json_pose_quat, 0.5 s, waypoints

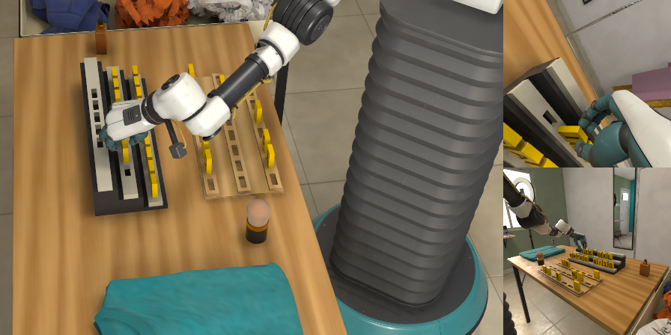R 523 -514 100, -34 -32 -89, 67 -74 1, 18, tips 15 30 124, 24 63 125, 6 64 126, -10 40 60, -22 40 55. Base. Camera 1541 267 1322, -64 -30 -71, -48 87 6
{"arm": {"position": [0.523, -0.514, 0.100], "rotation": [0.091, 0.906, 0.348, -0.221], "gripper": 0.018, "thumb": [0.015, 0.030, 0.124], "index": [0.024, 0.063, 0.125], "middle": [0.006, 0.064, 0.126], "ring": [-0.010, 0.040, 0.060], "little": [-0.022, 0.040, 0.055]}, "base": [0.000, 0.000, 0.000]}

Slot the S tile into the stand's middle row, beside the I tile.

{"arm": {"position": [0.490, -0.519, 0.139], "rotation": [0.115, 0.845, 0.486, -0.193], "gripper": 0.020, "thumb": [0.015, 0.029, 0.124], "index": [0.024, 0.064, 0.125], "ring": [-0.010, 0.041, 0.066], "little": [-0.022, 0.039, 0.059]}}
